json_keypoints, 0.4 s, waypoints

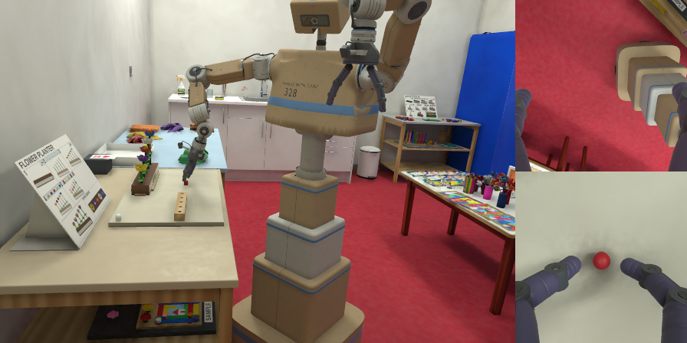R 298 -456 55, 18 -29 -94, -85 -53 0, 36, tips 0 -27 146, 0 26 147. L 416 380 475, 0 0 -100, 0 -100 0, 126, tips 0 75 146, 0 -74 147. Base. Camera 1336 860 562, -73 -63 -27, -67 74 5
{"right": {"points": [276.3, -422.0, 167.9, 321.2, -441.8, 54.9, 273.9, -471.2, 55.0], "thumb": [0.0, -26.6, 145.5], "index": [0.0, 25.7, 146.5]}, "left": {"points": [416.7, 379.9, 594.6, 416.3, 306.9, 474.6, 416.4, 453.0, 474.6], "thumb": [0.0, 74.5, 146.0], "index": [0.0, -74.1, 146.5]}, "base": [0.0, 0.0, 0.000]}

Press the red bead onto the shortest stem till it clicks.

{"right": {"points": [276.7, -423.4, 153.0, 316.4, -446.5, 40.1, 279.6, -469.3, 40.1], "thumb": [0.0, -20.5, 145.5], "index": [0.0, 18.2, 146.5]}, "left": {"points": [416.7, 379.8, 594.6, 416.4, 306.9, 474.5, 416.4, 453.0, 474.7]}}
